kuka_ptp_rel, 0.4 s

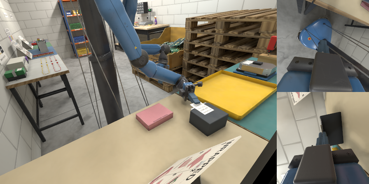R joints -38 15 44 -78 -99 -149, 477 -178 78, 41 -91 -9, -5 8 -100, 0. L joints -9 -26 116 25 -91 -28, 252 91 50, -8 -42 -90, -59 -71 38, 0. Torso joints 766. Base. Camera 405 -815 504, -29 82 -50, 95 29 -9

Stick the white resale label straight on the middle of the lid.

R: PTP_REL {A1 -0.48, A2 -0.88, A3 2.21, A4 0.01, A5 -0.70, A6 -1.20}
R: GRIP(0.0)
L: PTP_REL {A1 0.02, A2 -0.15, A3 0.12, A4 0.00, A5 0.06, A6 -0.05}
L: GRIP(0.5)
